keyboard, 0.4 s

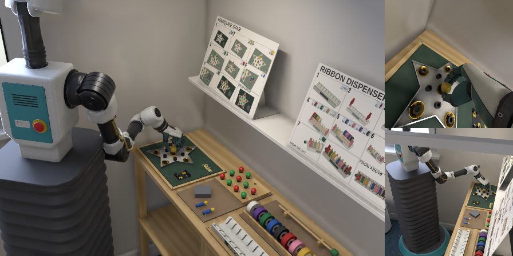R -73 1107 1775, 0 100 0, 91 0 40, 26, tips 15 27 124, 24 68 126, 6 68 126, -10 42 56, -22 42 51. Base. Camera 1160, 1 49 87, 100 -1 0

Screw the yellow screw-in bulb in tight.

> q26 z12 thumb 0 -5 0 index 0 3 0 middle 0 4 -1 ring 0 -2 9 little -1 -2 6
